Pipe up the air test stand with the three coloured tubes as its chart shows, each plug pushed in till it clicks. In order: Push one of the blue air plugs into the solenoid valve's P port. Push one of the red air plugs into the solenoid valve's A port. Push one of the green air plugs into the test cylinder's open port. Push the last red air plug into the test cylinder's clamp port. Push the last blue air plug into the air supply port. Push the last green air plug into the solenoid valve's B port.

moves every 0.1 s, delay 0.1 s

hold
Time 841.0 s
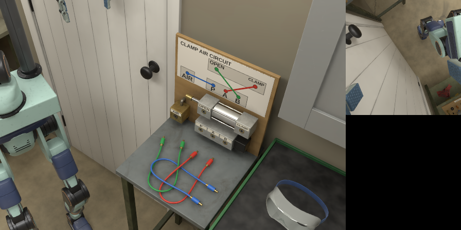C546 R429677537500600499419500442138e344628544

Re501503504
Re503509511
hold
hold
hold
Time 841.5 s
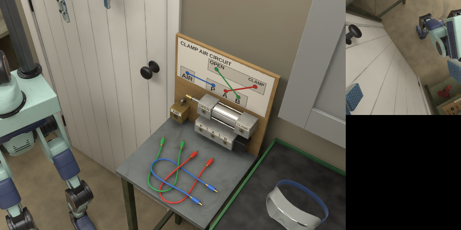C546 R429677537500600499419500442138e345630547

hold
B507504500
B519511500
B532519500
B542524500
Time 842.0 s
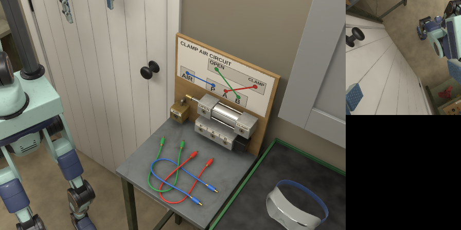C546 R434676535501600499419500442138e349630545

B546526500
B544525500
B536520500
B525514500
B510506500
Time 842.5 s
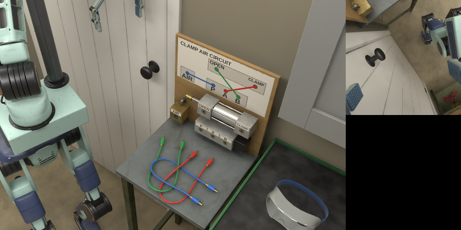C546 R458677524500600500419500442138e373630534

hold
hold
hold
hold
hold
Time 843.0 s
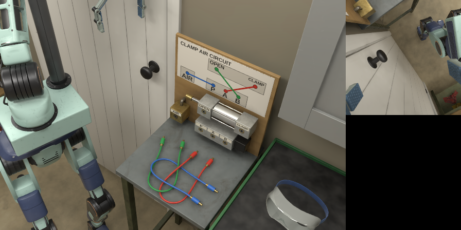C546 R459677523500600499419500442138e375630533

hold
R485502509496499498460
R469505518491498496460
R457506524488498494460
R454506525488497493460e445531505
R452504524490496492460e444525492
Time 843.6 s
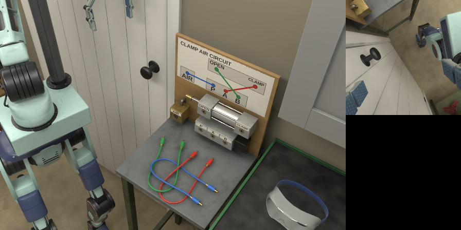C546 R447678530506599489420498440119e361639537

R450502522493495492460e444526486
R448500519496494491460e445520474
R448498516498493491460e447511460
R448495510500492491471e451508451
R448493506502491492500e455507444
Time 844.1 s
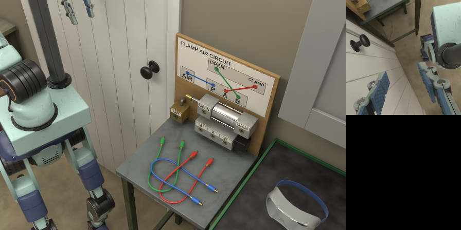C546 R420679541526594479427505432047e330651525

R447492500504490493500e460507440
R447492493505491494500e466514444
R449492487505492496500
R451493481504492498500
R453492473504493499500
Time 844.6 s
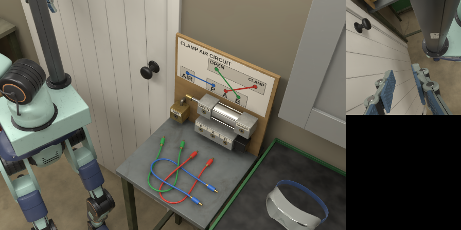C546 R391675539542590492441520422033e308659495

R457491467505494500500
R466487461507495501500
R476484456509497500500
R490480453510498499500
R503477453511499497500
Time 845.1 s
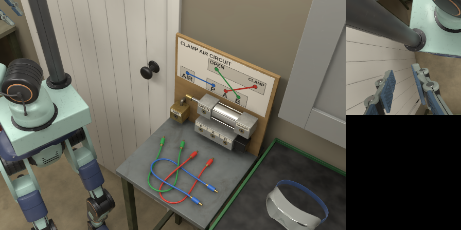C546 R370669520544589510451533419033e301670468

R515476453510500497500
R522477454508501497500e507497470
R528482457505502498500e509491474
R533486458502503498500e509489480
R539492461501505499500e509487485
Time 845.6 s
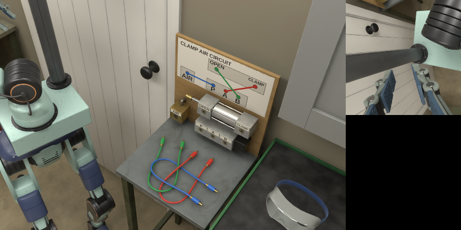C546 R378657495547584527454549426033e304671449

R544499466501508499500e507487493
R548506475502510498500e504489501
R550512482502512498500e501490507
R551517487502513497500e500490512
R552519489502514497500e500487516
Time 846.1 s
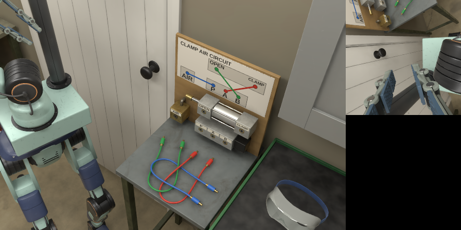C546 R402658479552582524445553436033e308664444

R552519490501514497500e502482518
R553520489500513497500
R552518486497512498500
R551516483494511499500e518462522
R551514478491510499500e525458521
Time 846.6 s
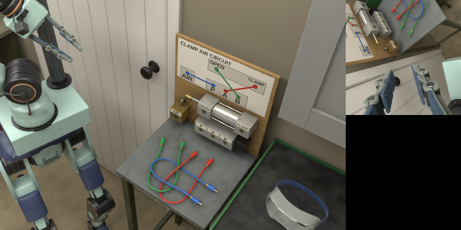C546 R430669473558580512433556451033e312651453

R550512474489508500500e531456522
R548510471487507502500e538454523
R548509469485505503500e544456522
R546509468484503503500e548461520
R545510467484502504500e552463518
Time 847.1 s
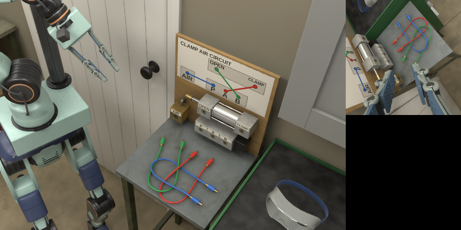C546 R457675459555583487425543450033e331627463

R545513467485500505500e556467515
R545515467486499506500e560472512
R544519469488497507500
R543524472490495508500
R541529476494494509500
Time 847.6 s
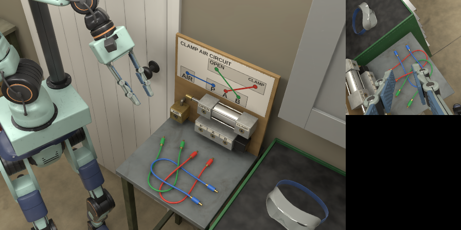C546 R481683442546582466422519441033e363610470

R540534479497493509500
R539538482500492510500
R537541485502492510500
R535544488504492509500
R532546490505493508500
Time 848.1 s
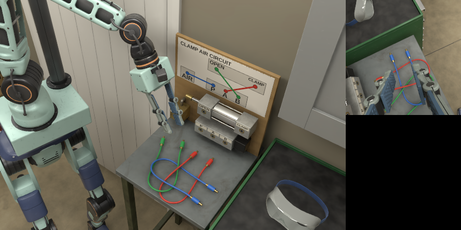C546 R503701433534589469428503430033e399607471

R530547492505493507500
R529548494505494506500
R527549494504495505500
R527551494504496504500
R525551495503498502500
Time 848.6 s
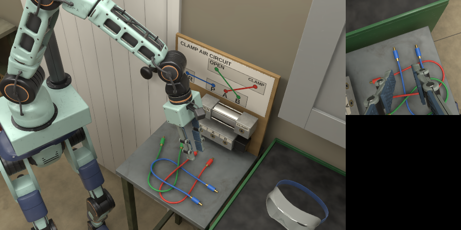C546 R519726429524595480437499422033e430617467

R523550495
R519544496
R515535496
R508520497
hold
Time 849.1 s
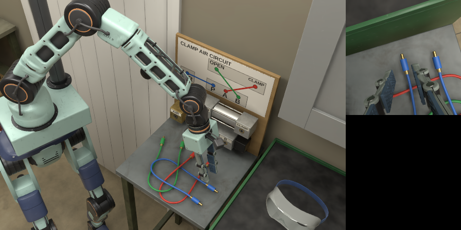C546 R531750427522596483439500421033e449631462

hold
hold
R500507498
R500514497
R501519497
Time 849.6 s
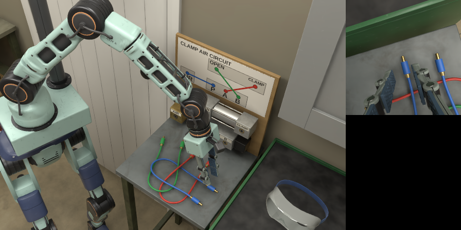C546 R532753427522596483439500421033e450633461

R500520498500499500500
R500517499
R500513500
R500507500
hold
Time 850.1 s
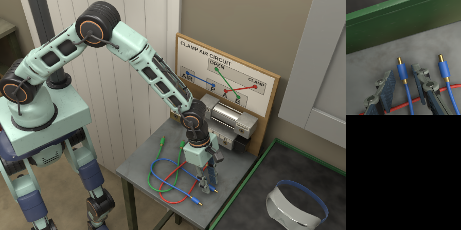C546 R532762426522596483439500420033e454637460

hold
R500500500500500500468
hold
hold
hold
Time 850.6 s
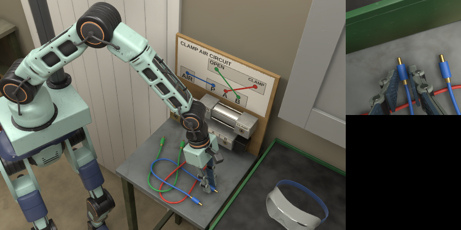C546 R532763426523596483439500420015e455638460

hold
hold
hold
hold
R501485504499491499500
R503472509499481499500
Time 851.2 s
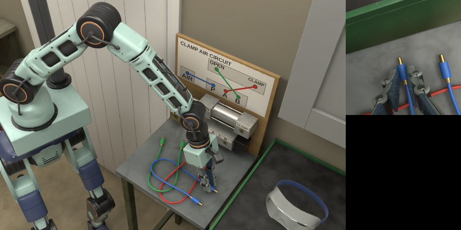C546 R532763426522596483439500420014e455638460

R506472522500471499500
R509481536500463499500
R504488544500459498500
R494493546501459498500
R482496542501458498500
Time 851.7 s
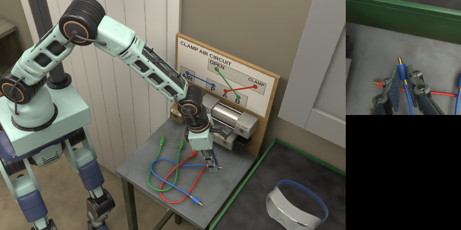C546 R534752440530595497492499400014e445630452

R473498538501458498500e481495475
R468499536501458499500
R468500534501460499500
R478501530502467499500
R488501525502475500500
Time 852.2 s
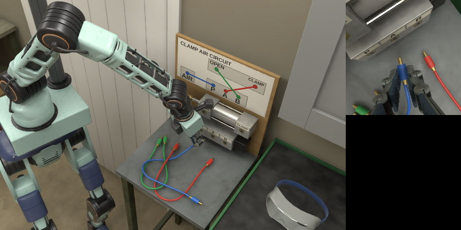C546 R521751461526594520565498424014e436628440

R495500515501487501500
hold
R500500500500499500500
hold
hold
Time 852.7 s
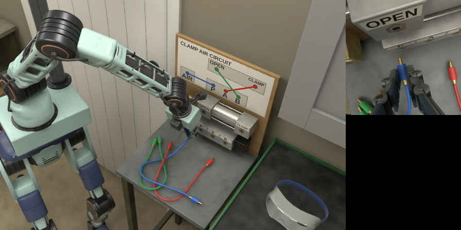C546 R517751468520594527581500441014e436630436

hold
R504502501
R508504503
R508504503
R506502503
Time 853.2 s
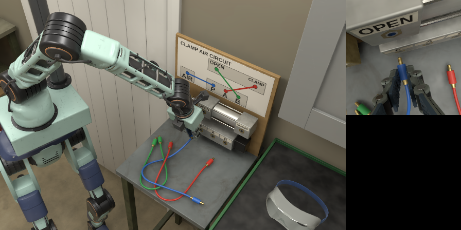C546 R520752469520594527581500441014e438631436

R504500504
R504499505
R504500505
R504500506
R506499509501500499500
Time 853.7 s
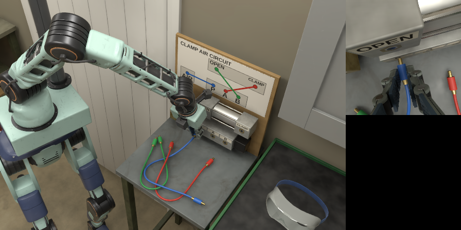C546 R522752471520594527581500441014e440632438

R508497512502499498500
R509497512503499498500
R510497514
hold
R507497511
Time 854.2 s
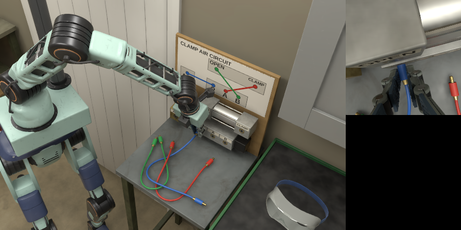C546 R523752473519594528581500441014e442633438

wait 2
R505498508502500498500
R503499505501500498500
R500500502500500499500
R499501499500500500500
R498501499
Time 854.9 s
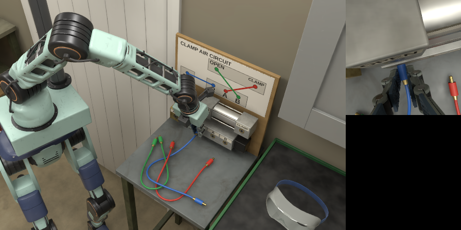C546 R523752473520594527581500441014e442633439

hold
hold
R499501500500500501518
R500501500500500500500
hold
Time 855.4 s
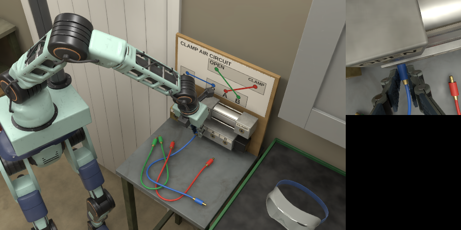C546 R523753473520594528581500441019e442633438

R501499500
hold
hold
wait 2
R496491497499498501500
R489482494498494501500
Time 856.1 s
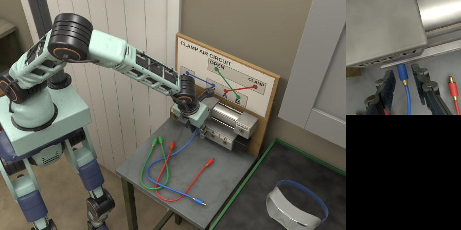C546 R524752473520594527581500441032e441633438

R476485491495488503500
R465495491493482504500
R461504493492479504500
R462510495491480504500
R472514496493484503500
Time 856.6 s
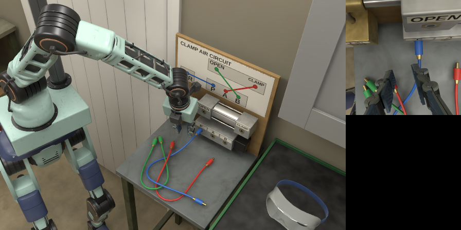C546 R509748469509597522593499463032e434627439

R483515498495489502500
R493510499
hold
R500500500
R500500500500500500500
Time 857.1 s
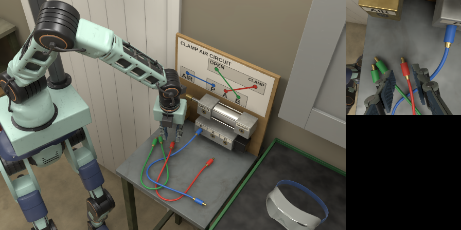C546 R501753468503599515598500480032e434627440

R500501500
R501506499
R501512498499499500500
R501516498
R500517498
R500516499
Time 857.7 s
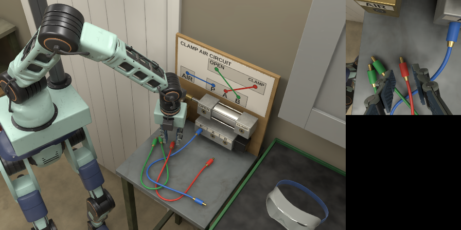C546 R501758467503599514598500481032e437629440

R500512500
R500506500
hold
hold
R500500500500500500468
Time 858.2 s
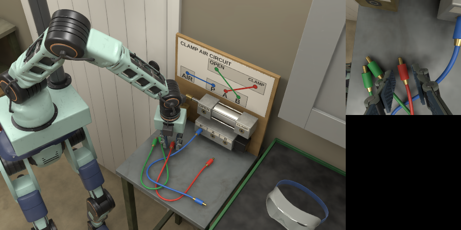C546 R501763467503599514598500481032e440631439

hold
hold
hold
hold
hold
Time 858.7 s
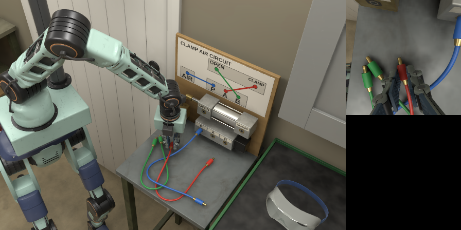C546 R501763467503599514598500481014e440631439

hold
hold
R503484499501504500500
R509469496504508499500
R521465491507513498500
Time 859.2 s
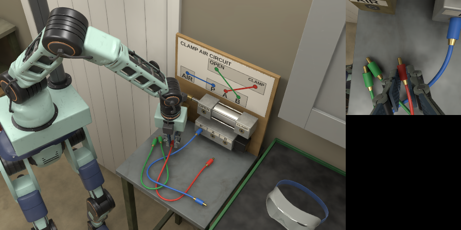C546 R502759466504599515597500477014e439630439

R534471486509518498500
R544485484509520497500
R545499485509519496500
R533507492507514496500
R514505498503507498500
